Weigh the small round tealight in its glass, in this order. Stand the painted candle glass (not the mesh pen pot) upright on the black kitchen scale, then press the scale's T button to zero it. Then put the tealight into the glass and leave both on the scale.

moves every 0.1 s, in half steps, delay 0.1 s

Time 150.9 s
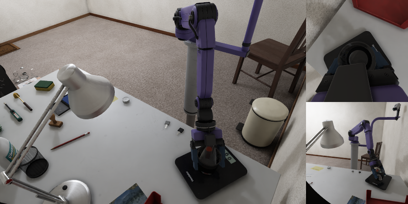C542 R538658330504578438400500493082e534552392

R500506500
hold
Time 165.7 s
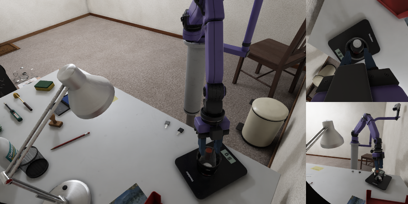C542 R538638337502598479401500488041e537532397

R497434524500500500540
R499454518500500500540
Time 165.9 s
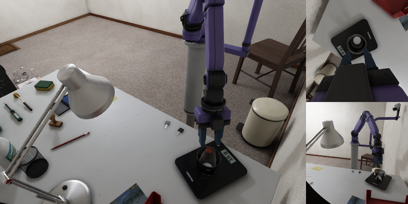C542 R537630340502598478401500488041e537526401

R499476510500500500540
R500490504500500500532
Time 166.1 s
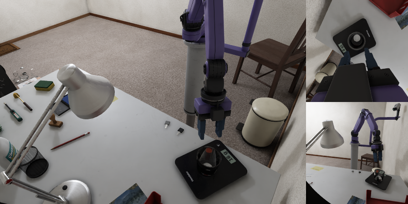C542 R537626341502598478401499488062e537524403

hold
hold
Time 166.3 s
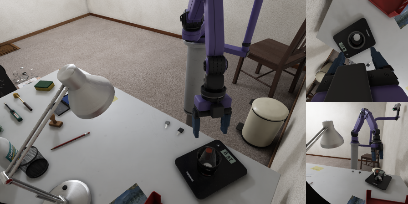C542 R537625342502598478401499488081e536523404

hold
hold
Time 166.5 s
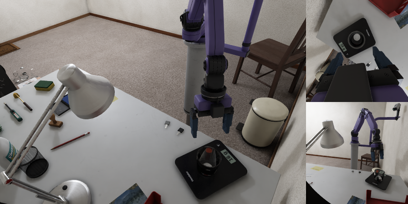C542 R537625342502598478401499488094e536523404

hold
hold
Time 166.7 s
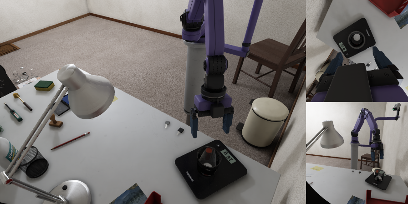C542 R537625342502598478401499488094e536523404

hold
hold
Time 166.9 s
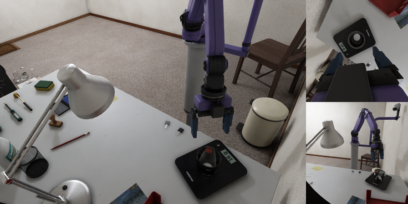C542 R537625342502598478401499488094e536523404

hold
hold
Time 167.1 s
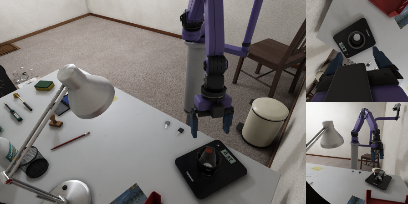C542 R537625342502598478401499488094e536523404

hold
hold
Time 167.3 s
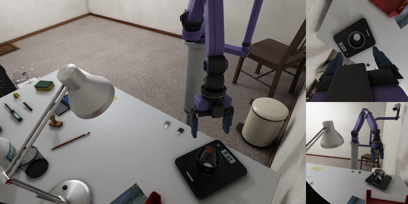C542 R537625342502598478401499488094e536523404

done
